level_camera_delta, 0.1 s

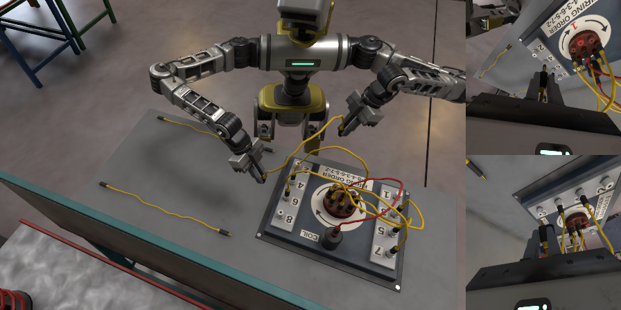R 46 808 505, 44 84 -32, 59 0 81, 15. L 316 741 633, -42 90 -9, 26 2 -97, 15. Base. Camera 1033, -4 80 59, 100 5 0

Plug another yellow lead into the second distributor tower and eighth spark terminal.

R523513477496501496485 L542525470496492509485 B500500500
